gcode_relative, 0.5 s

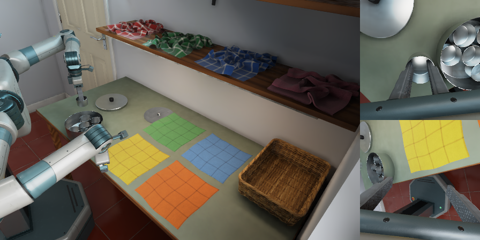R 358 -444 948, 11 60 -79, -16 -78 -61, 128. L 402 114 889, 0 0 -100, -14 -99 0, 32. Base. Camera 229 -1222 1647, 44 68 -58, 85 -52 4

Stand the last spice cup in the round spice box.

T2 G91 G1 X-48.2 Y-68.1 Z0.1 A-0.2 B-0.2 C-8.7 S40.1
